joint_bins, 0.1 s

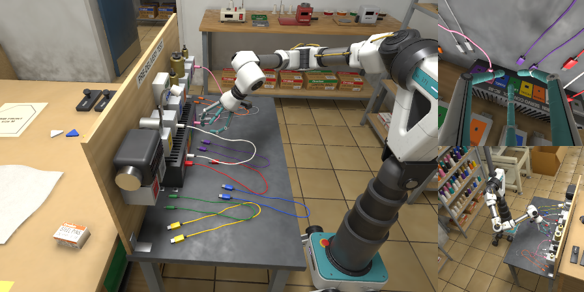R joints 54 53 -51 107 -139 84 148, 639 -276 88, 54 -15 -83, 27 96 0, 35, tips 0 -24 200, 21 12 200, -20 12 200. Torso joints 351. Base. Camera 561 629 740, 3 -77 -64, -100 -4 1

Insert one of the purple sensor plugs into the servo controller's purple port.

127 126 128 127 126 128 130 51 128 128 128 128 128 128 128 128 128 128 128 128 128
